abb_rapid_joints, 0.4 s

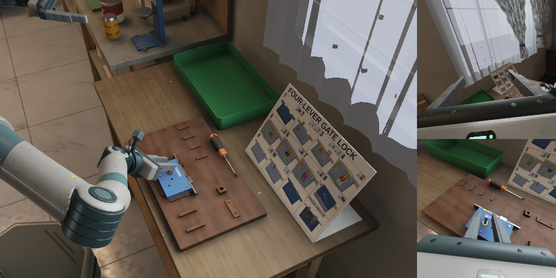R joints 74 86 -115 133 2 -46 -90, 504 -445 91, 73 0 -68, 0 -100 0, 30. L joints 91 33 -79 134 21 -47 -111, 557 -101 512, 56 -83 -7, -83 -55 -12, 128. Torso joints 775. Base. Camera -51 -1135 1125, 51 47 -72, 67 -74 0
T_ROB_R: MoveAbsJ [73.5,86.2,-114.6,132.8,2.1,-46.3,-90.2], vmax, fine, tool0;
T_ROB_R: g_MoveTo 30.4;
T_ROB_L: MoveAbsJ [91.4,33.1,-79.4,134.4,21.3,-47.3,-110.7], vmax, fine, tool0;
T_ROB_L: g_MoveTo 128.0;
Set_torso [775.3];
Set_base [0.0,0.0,0.0];

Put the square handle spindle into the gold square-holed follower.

T_ROB_R: MoveAbsJ [74.3,88.4,-114.0,134.6,3.9,-46.1,-92.4], vmax, fine, tool0;
T_ROB_R: g_MoveTo 40.0;
T_ROB_L: MoveAbsJ [91.4,33.1,-79.4,134.5,21.3,-47.4,-110.7], vmax, fine, tool0;
Set_base [-0.1,0.1,0.0];
